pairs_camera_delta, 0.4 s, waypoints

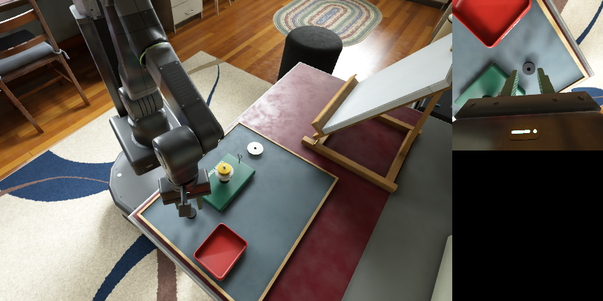R -93 145 659, 1 65 76, -97 21 -16, 37. Camera 670, 1 -61 -79

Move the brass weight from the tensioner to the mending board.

position x=+35 y=-78 z=-39 rotation rx=-11.2 ry=-2.8 rz=-11.6 grip=+17
